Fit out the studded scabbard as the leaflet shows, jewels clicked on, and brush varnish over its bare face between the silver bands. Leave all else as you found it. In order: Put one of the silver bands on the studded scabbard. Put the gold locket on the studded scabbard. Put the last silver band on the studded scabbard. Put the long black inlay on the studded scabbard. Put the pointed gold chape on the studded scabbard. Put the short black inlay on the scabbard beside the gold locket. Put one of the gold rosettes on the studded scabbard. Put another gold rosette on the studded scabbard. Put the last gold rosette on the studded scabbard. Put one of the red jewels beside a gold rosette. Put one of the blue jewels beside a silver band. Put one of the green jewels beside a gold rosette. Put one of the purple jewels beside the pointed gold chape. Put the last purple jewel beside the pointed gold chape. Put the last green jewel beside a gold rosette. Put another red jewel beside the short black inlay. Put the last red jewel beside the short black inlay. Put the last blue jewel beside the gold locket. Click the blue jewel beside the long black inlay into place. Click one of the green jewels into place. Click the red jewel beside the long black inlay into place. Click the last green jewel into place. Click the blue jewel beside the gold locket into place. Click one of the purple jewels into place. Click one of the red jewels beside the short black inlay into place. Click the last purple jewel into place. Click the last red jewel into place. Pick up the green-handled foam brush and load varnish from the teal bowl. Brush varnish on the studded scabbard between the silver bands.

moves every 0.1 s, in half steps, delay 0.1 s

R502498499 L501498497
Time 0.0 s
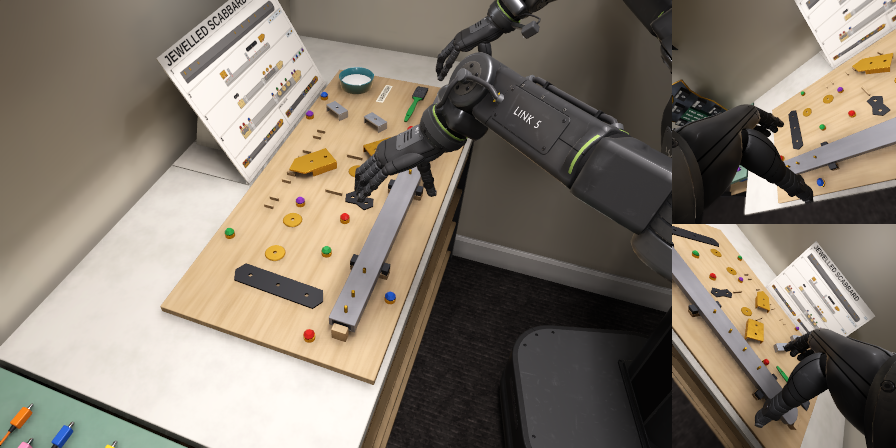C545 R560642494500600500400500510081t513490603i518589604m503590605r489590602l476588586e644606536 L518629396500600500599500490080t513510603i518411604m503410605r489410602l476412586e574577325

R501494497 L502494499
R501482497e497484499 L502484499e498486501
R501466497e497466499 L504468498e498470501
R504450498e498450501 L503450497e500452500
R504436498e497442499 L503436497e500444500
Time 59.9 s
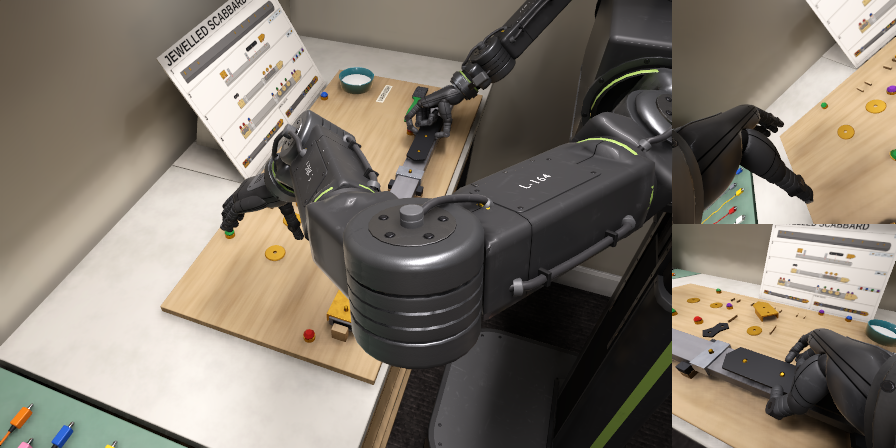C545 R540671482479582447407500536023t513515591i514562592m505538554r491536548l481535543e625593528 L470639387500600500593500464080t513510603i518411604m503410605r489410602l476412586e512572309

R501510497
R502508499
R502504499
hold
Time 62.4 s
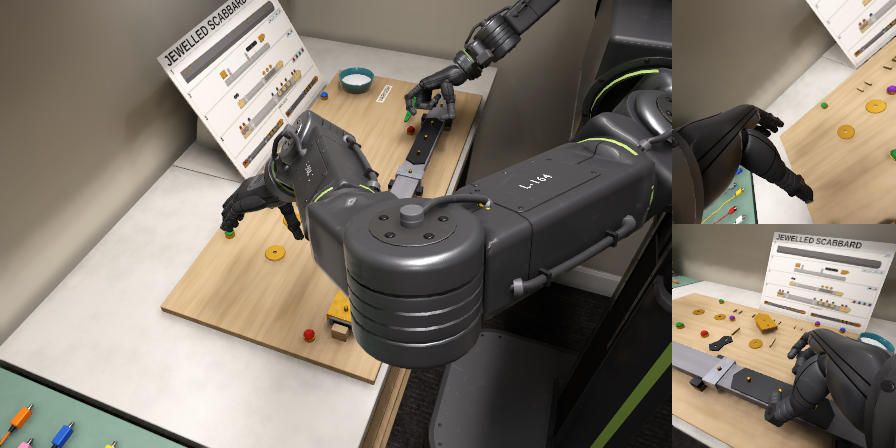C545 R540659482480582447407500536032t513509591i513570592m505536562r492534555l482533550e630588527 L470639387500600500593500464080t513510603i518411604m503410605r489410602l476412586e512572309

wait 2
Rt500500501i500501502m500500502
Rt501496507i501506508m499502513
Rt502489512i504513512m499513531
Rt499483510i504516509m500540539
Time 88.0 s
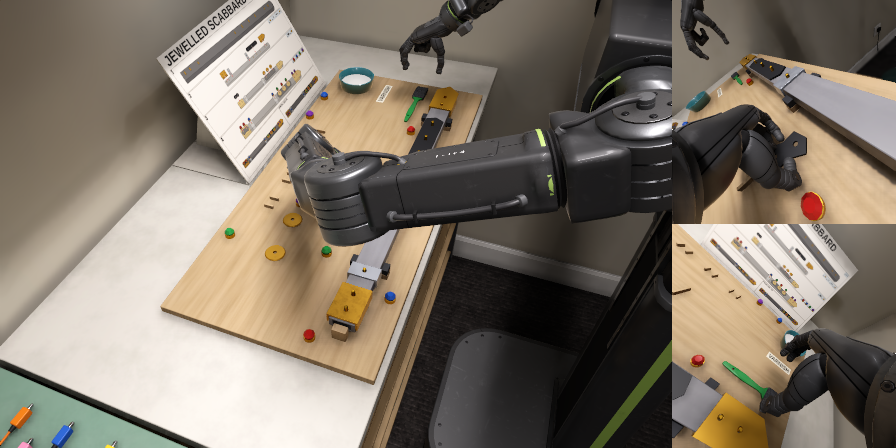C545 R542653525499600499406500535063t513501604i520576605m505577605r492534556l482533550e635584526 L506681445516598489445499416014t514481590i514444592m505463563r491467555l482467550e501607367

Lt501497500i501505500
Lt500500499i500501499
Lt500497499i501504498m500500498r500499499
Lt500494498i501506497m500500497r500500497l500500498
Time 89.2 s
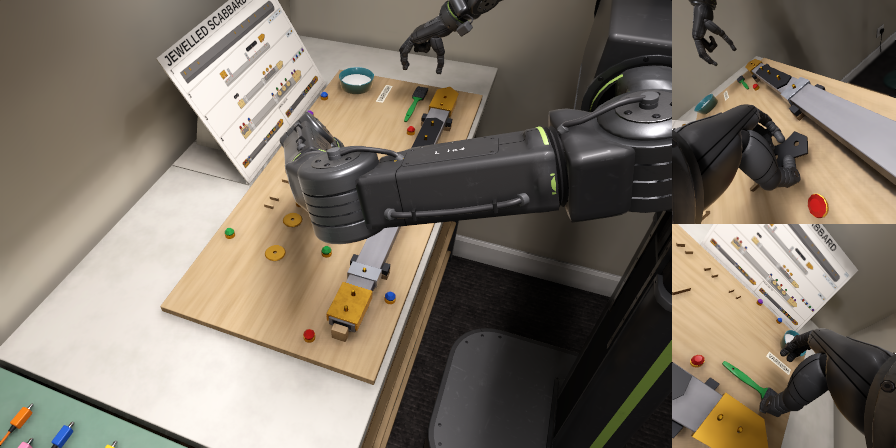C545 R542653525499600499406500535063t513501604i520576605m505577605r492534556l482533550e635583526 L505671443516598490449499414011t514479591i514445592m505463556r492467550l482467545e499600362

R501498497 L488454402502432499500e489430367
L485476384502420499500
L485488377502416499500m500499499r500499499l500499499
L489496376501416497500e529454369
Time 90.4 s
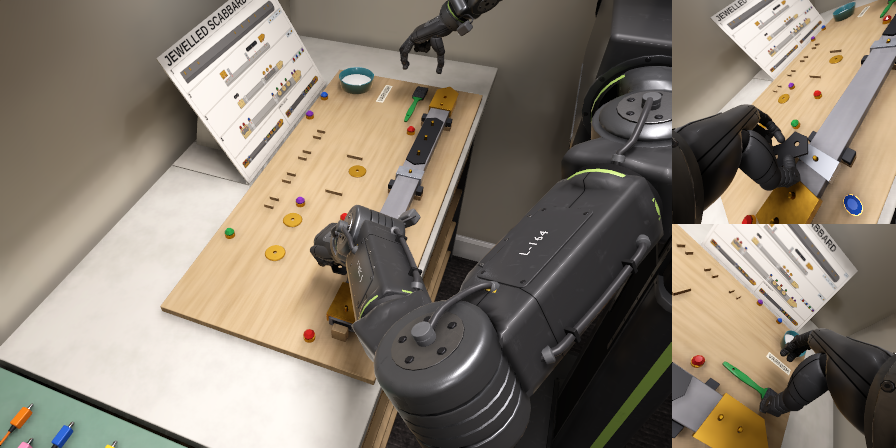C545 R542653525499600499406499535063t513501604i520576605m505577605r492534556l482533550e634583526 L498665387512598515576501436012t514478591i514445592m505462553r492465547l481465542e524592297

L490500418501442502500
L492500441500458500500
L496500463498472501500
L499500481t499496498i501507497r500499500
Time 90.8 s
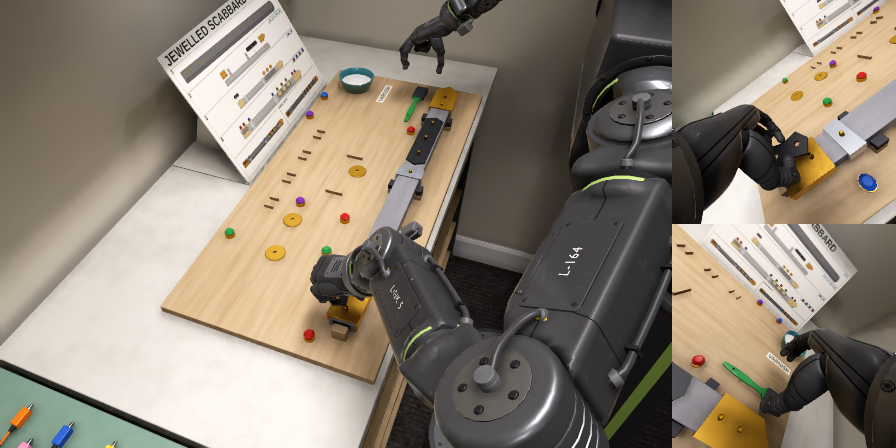C545 R542653525499600499406500535063t513501604i520576605m505577605r492534556l482533550e634583526 L497665376507598518591501460012t514478591i514445592m505462553r492465547l481465542e531591291

Lt499498498i501505497
Lt499499499i501504498m500500501r500499501l501500501
Lr500500502l501501502
Lm500500502
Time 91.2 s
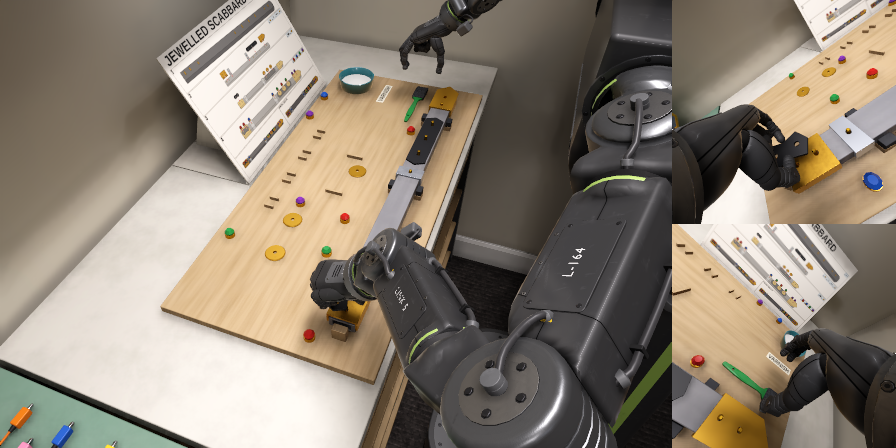C545 R542653525499600499406500535063t513501604i520576605m505577605r492534556l482533550e634583526 L496665375506598518592501462012t514479591i515445592m505462554r492464548l482465543e531591291

hold
hold
L502500499
L503502501
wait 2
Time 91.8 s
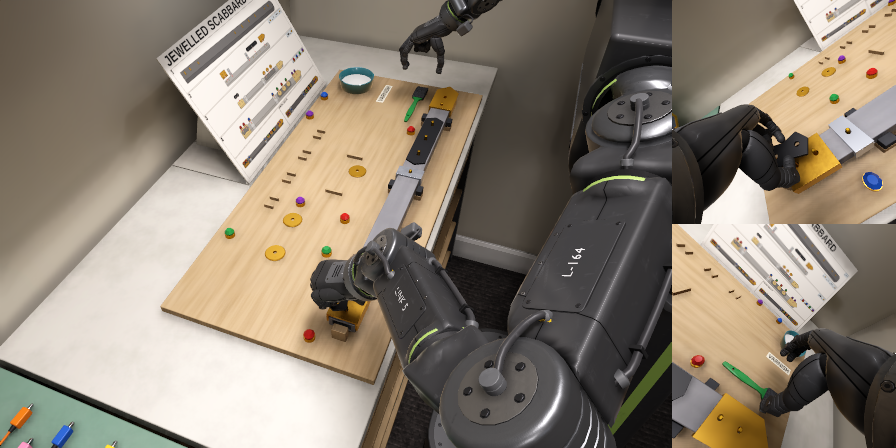C545 R542653525499600499406500535063t513501604i520576605m505577605r492534556l482533550e634583526 L497665375506598518592501462012t514479591i515445592m505462555r492464549l482466544e531591291

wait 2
L504502500502500499500
L507504502504498499500
L510506505
L512508504504498499500
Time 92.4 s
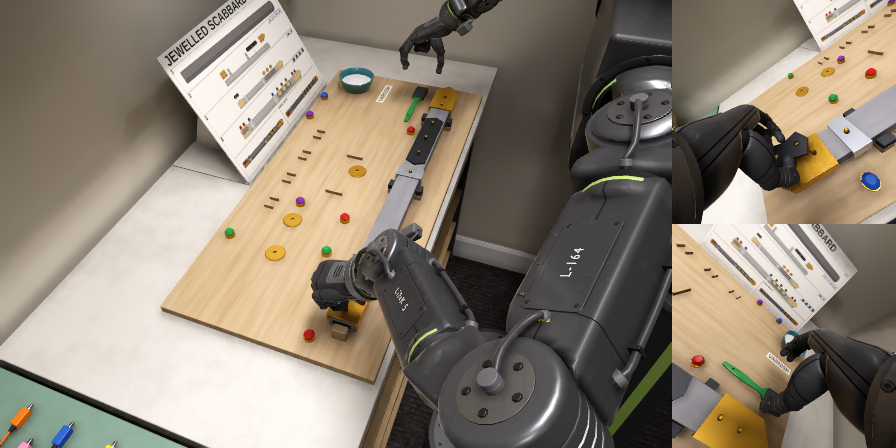C545 R542653525499600499406500535063t513501604i520576605m505577605r492534556l482533550e634583526 L497666375506598519593501462012t514479591i515445592m505462555r492464549l482466544e531591291

L512508504
L510508505504498500500
L510508505504498500500
L510508505504498500500
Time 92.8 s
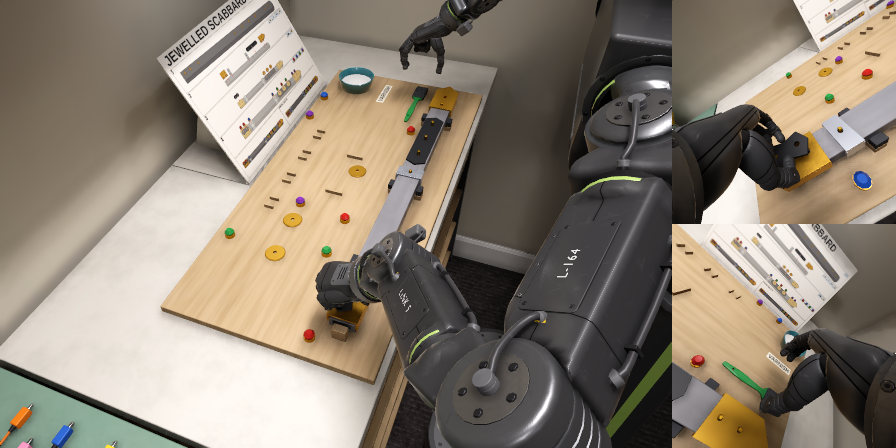C545 R542653525499600499406500535063t513501604i520576605m505577605r492534556l482533550e634583526 L499667376507598521593502463012t514479591i515445592m505462555r492464549l482466544e531592292

L508508503
L504508500
L502508499
L502508499
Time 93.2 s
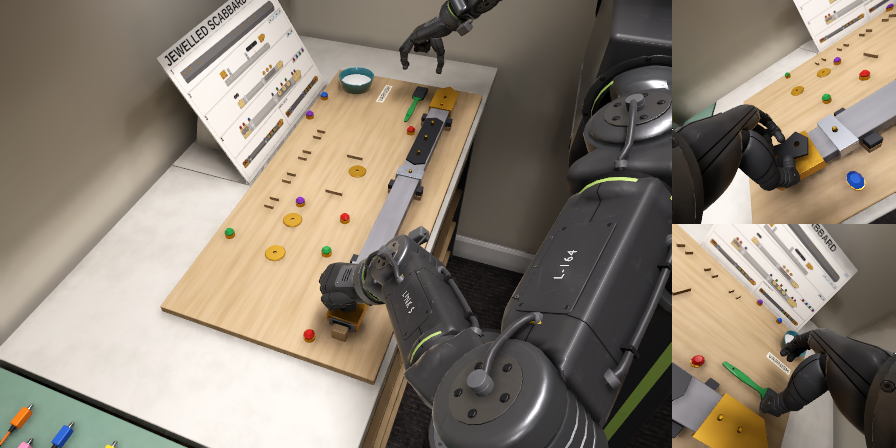C545 R542653525499600499406500535063t513501604i520576605m505577605r492534556l482533550e634583526 L500669377506597523593502464012t514479591i515445592m505462555r492464549l482466544e530593292

L502508499
L502510499
L502512499
L502512499
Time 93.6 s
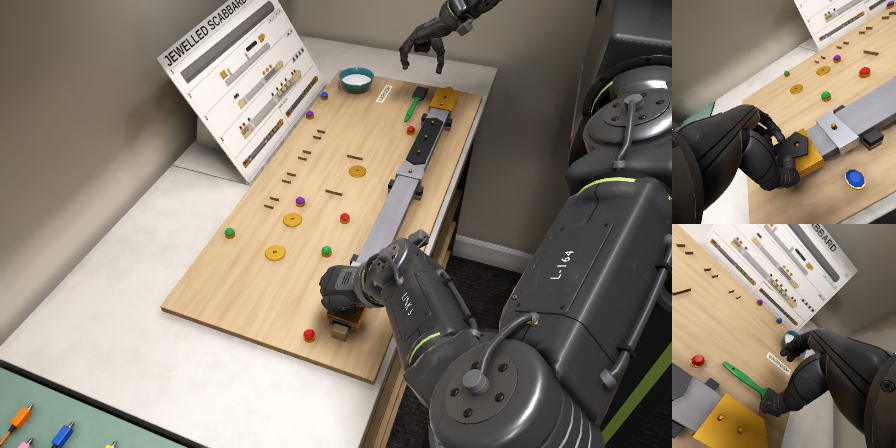C545 R542653525499600499406500535063t513501604i520576605m505577605r492534556l482533550e634583526 L500670377507597522593502464012t514479591i515445592m505462555r492464549l482466544e530594292

hold
hold
hold
hold
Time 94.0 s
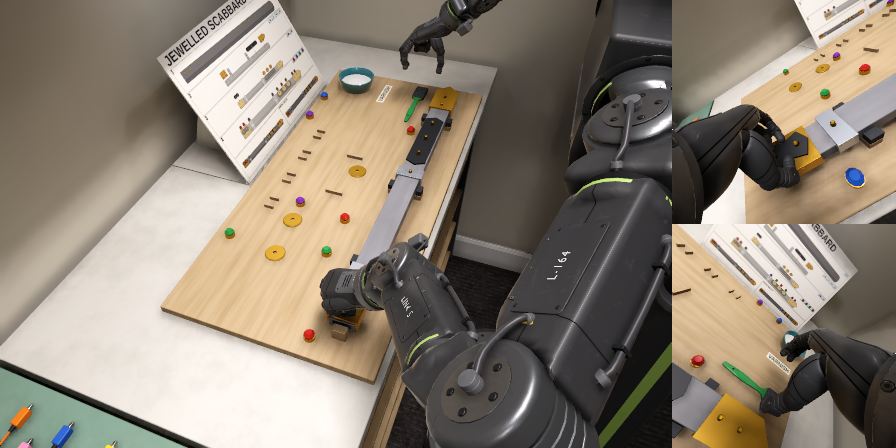C545 R542653525499600499406500535063t513501604i520576605m505577605r492534556l482533550e634583526 L500672377507597523593502464012t514479591i515445592m505462555r492464549l482466544e530594293

Ri500501500m500499500
Rt499498500i498504500m499489497
Rt500493500i496508500m499471485
Rt500490499i494510499m499466469
Rt500491499i495508499m500474462
Ri498504499m500489475 Lt500499498m500501501l500500501
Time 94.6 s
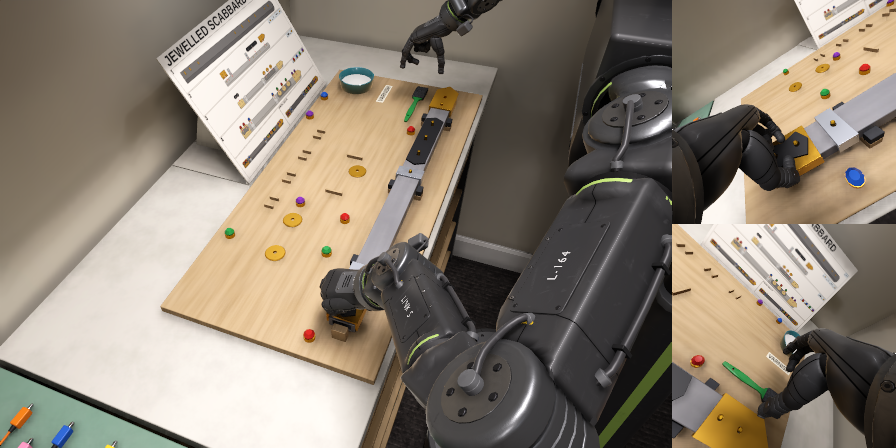C545 R542653525499600499406500535059t513495604i516585605m504548589r492534556l482533550e634583526 L500672377507597522593502464012t514479591i515445592m505462555r492464549l482466544e530594293

Ri499501499m500497492
Rm501499496
hold
hold
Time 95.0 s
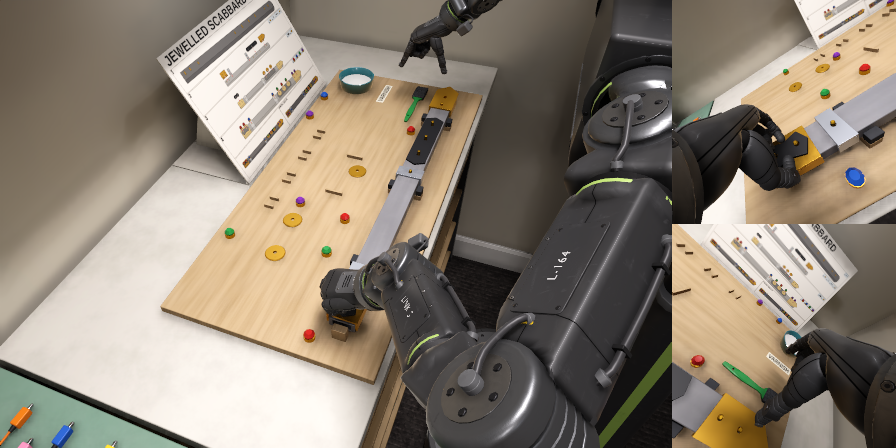C545 R542653525499600499406500535059t513490603i513586605m505537565r492534556l482533550e634583526 L500672377507597522593502464012t514479590i515445592m505463556r492464549l482466545e530594293

hold
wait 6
R493500488t500507501i499497500 L502500499i500502499
R483500472498502501500t500510498i499492495 L502502499t500499500i500501500
R466502446494500502500t500513493i500490490 Lt500501500i500499500
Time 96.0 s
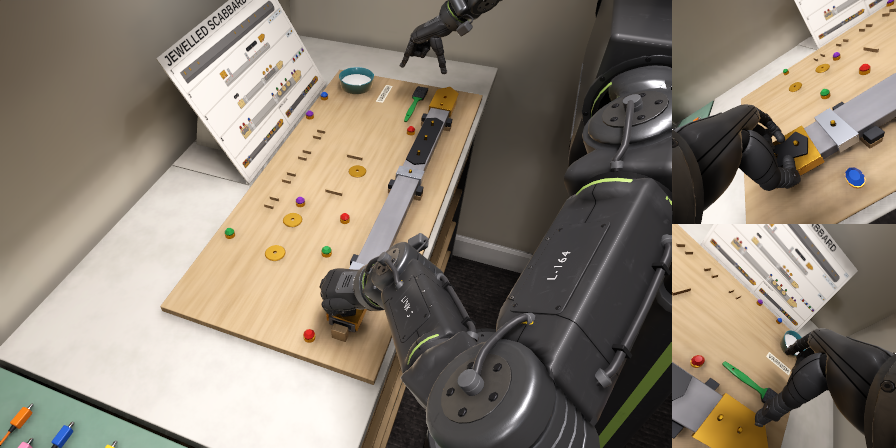C545 R541653524499600499406500535053t513494604i513582606m505536562r492534556l482533550e633584527 L500672377507597522593502464012t514479590i515445592m505463556r492464549l482466545e530594293

R452502426493500503500t500512487i500492488 Lt500502500i500498500
R441504407491500504500t500509492i500496494 Lt500503500i500497500
R432504396489500504500t500505499i500496500m500500499r500500499l500500499 L501496497t499507501i499492500m500500503r500500502l500500501
R430504390489500504500t500501498i500497496m499500500r499500500l499500500 L501486497t499505500m500500504r500500503l500500502
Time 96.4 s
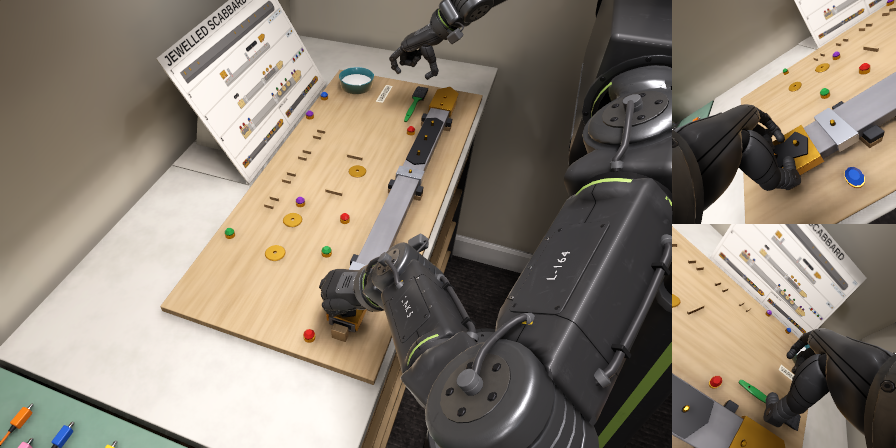C545 R534654514498600496406500535034t513508594i512572595m505536562r492534556l482533550e626587528 L500672377507597522593502464015t514481590i515443592m505463556r492464549l482466545e530595293

R427502389489500504500t500500499i500499499l499500500 L501468497t500502500i499495499m500500504r500502504l500500502
R429502388489500504500t500504499i501496499m500500498r500500498l500500499e393540496 L497438497498500501500m500500503
R429504388489500504500t500500498i500500498m501500500r501500500l501500500 L486414492494500502500m500500502r500501503l500500501
R429504388489500504500t500501499i500499499 L459412477484500504500l500500501
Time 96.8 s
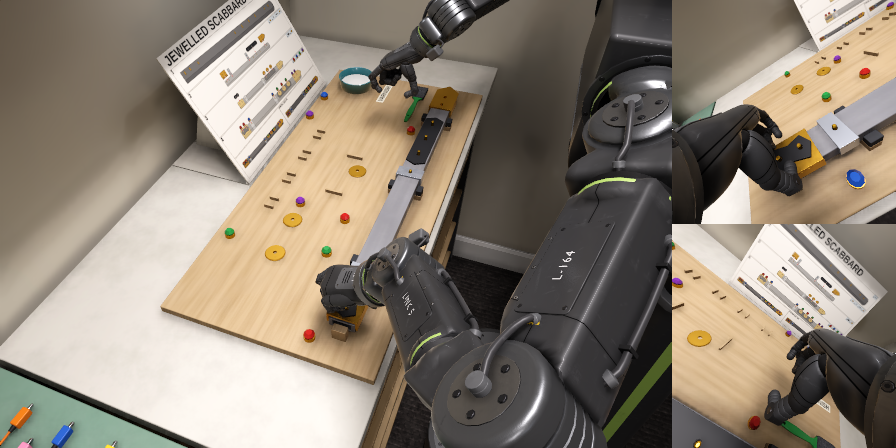C545 R522654496496599489407500536030t513510593i513569594m505536562r491534555l482533550e610595529 L500668377506597522593502464022t513485590i513437591m505463561r492466553l482466547e531593291

R427504389489500504500t500504499i500496499m500500499r500501499l500500499 L433426466476500505500m500500501l500500501
R427504389488500507500t500499500i500501500m500500501r499500500l500500501 L420450458472500506500l501501502
R427504389488500507500t500502499i501498499m500500499r499500499l500500499e393540456 L420468460473500508500
R429504388488500507500t500497499i500503499m500500501r500500501l500500501e397536450 L438482466477500507500
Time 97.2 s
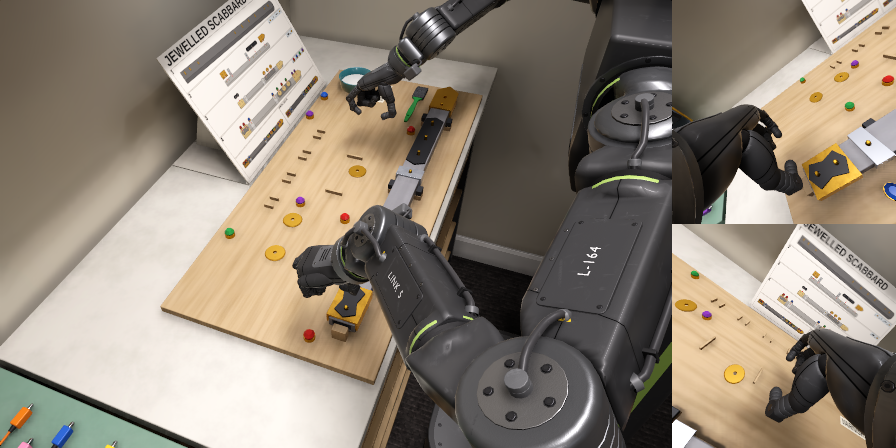C545 R510655477494598483407501536026t513513592i513566593m505536561r492534554l482533549e592602525 L490655372504599511593500464022t514485590i513436591m505464562r492466555l482466549e533588290

R429504388490500506500t500498499 L456490476483500506500
R429504388489500504500 L478494487
R430504390489500504500m500500501
R428504391489500504500e413528424
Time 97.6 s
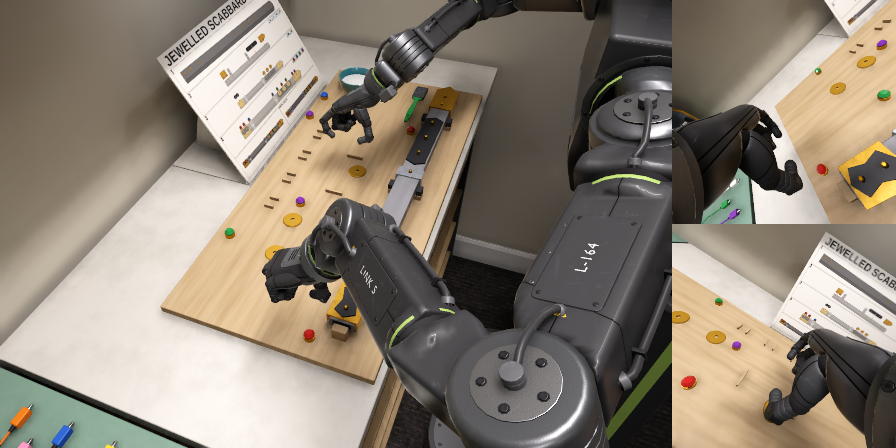C545 R497656458491597476407500536030t513510591i513568592m505536562r492534555l482533550e575608516 L481653367501600501593500464022t514485590i513436591m505464562r492466555l483467550e531587291

R428504391488500507500e418524420
R428504391488500507500e422520414
R428504391488500507500e429520410
R428504391490500506500e433518404
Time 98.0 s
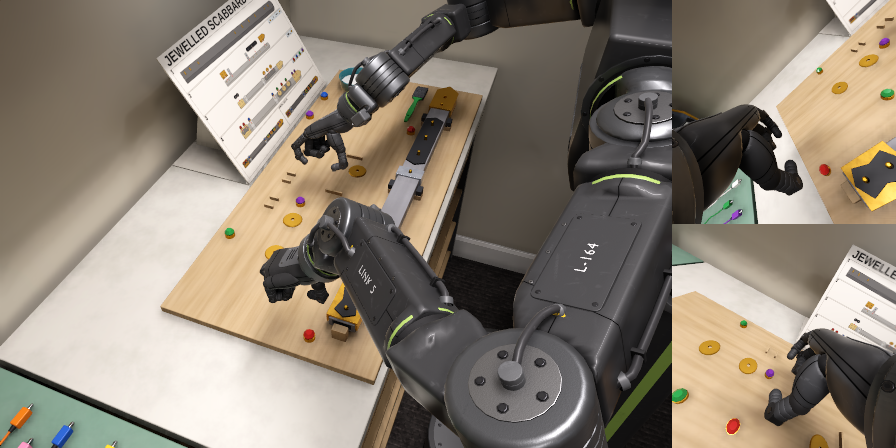C545 R485657439489595470407501536030t513510591i513569592m505536563r492534555l482533550e560612503 L481653367500600500593500464022t514485590i513436591m505464562r492466555l483467550e531587291

R429506393490500506500e438516400
R431514394490500506500e447516396
R436526400490500506500e458518396
R452546424491500505500e474522411
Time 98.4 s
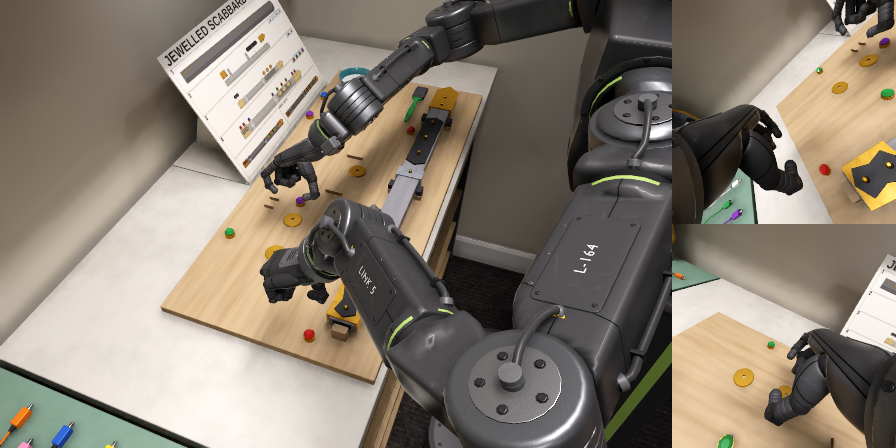C545 R472659421487593464406501535030t513510591i513569592m505536563r492534555l482533550e550615486 L481653367500600500593500464022t514485590i513436591m505464562r492466555l483467550e531587291

R469562452
R486562480497500503500
R496550495
R501530502
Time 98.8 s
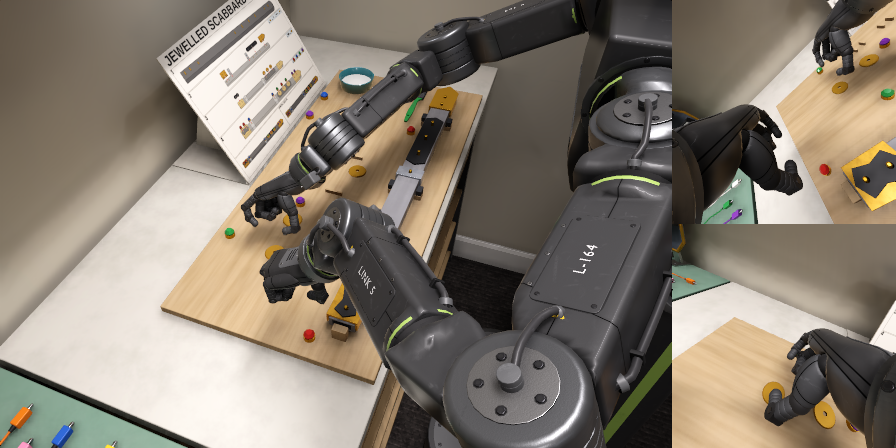C545 R465668410486591461406501535030t513510591i513569592m505536563r492534555l482533550e547620473 L481653367500600500593500464022t514485590i513436591m505464562r492466555l483467550e531587291

hold
hold
hold
hold
